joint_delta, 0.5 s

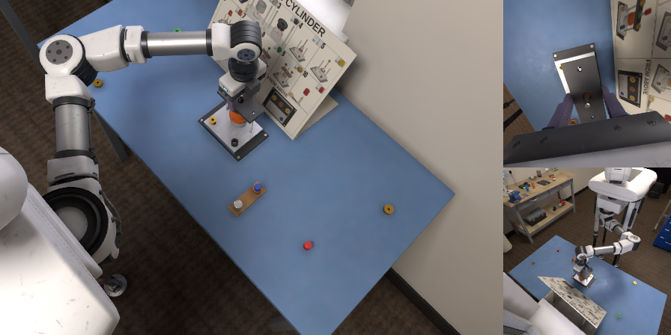R joints -63 98 83 104 80 95 48, 724 84 133, 1 -1 -100, 100 -1 1, 52. Torso joints 632. Base. Camera 304 -289 1021, 32 23 -92, 72 -69 8

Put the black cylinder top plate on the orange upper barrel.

R501487506503514497498491 T499 B500500500
